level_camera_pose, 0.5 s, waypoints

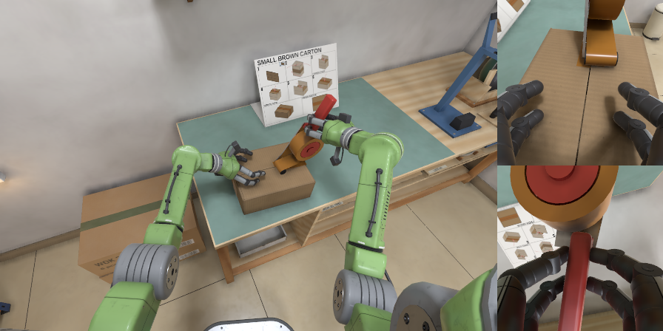R 207 502 566, -34 41 85, -94 -20 -28, 15, tips 20 -15 146, 18 15 143, -18 12 143, -18 -19 148. L 15 667 520, 75 56 35, 42 0 -91, 80, tips 19 48 147, 18 -48 147, -18 -51 147, -18 48 146. Base. Head -4 52. Camera 1519, 0 79 62, 100 0 0
R552626391466541585406480472015t500500500i500500500m500500500r500500500 L504667380575556535542500409080t500500500i500500500m500500500r500500500 B500500500 E500500

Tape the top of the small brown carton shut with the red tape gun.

R546626390469542585405487472000t499534479i499458473m499463475r499550465 L504666379575557534542500409080t500501500m500503500r500507500
